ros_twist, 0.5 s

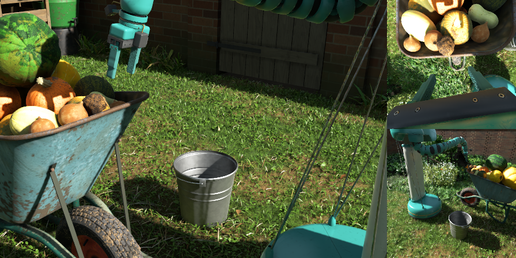R 525 425 827, 22 13 -97, 17 -98 -9, 77. Camera -302 1244 1132, 54 -75 -37, -81 -59 1

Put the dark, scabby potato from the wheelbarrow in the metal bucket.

twist: {linear: {x: 0.076, y: 0.017, z: -0.048}, angular: {x: 0.16, y: -0.31, z: 0.21}}
gripper: {position: 0.077}
